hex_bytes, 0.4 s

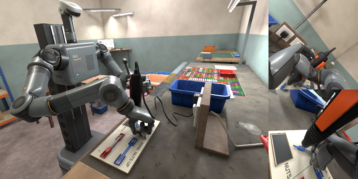R 17 358 434, -2 100 0, 99 2 12, 0, tips 17 34 108, 24 53 109, 6 45 63, -13 39 58. L -1 183 489, -30 0 -95, -95 1 30, 37, tips 17 -20 124, 26 -75 125, 6 -74 124, -13 -37 60. Base. Camera 370, -2 37 93, 100 5 0

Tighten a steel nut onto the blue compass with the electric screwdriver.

800800800800800800FF9800800800800800800800800800800800800800800800800800800C43800800800800800800800800800800800800800800800
